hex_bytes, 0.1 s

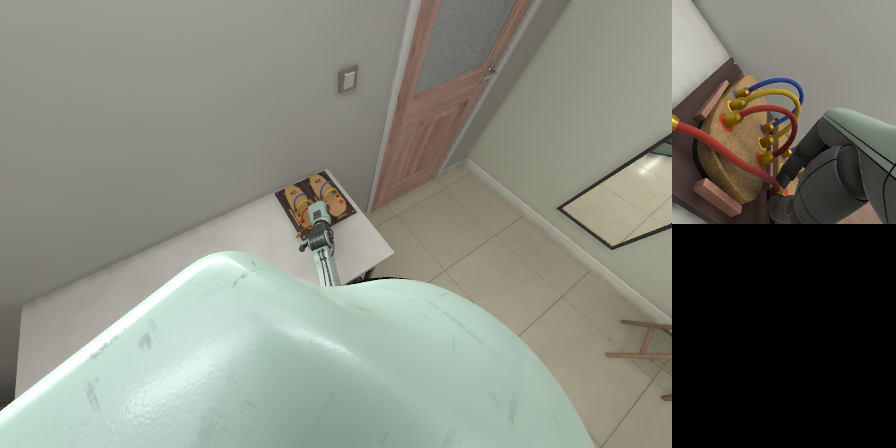R -54 851 531, 27 85 45, -39 -33 86, 0, tips 18 41 148, 22 68 150, 8 52 77, -14 50 69. Base. Head 43 60. Camera 1721, 0 87 50, 100 0 0

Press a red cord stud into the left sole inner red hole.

8048027E281F7F27EBFFF800800800800800800800800800800800800800800800800800
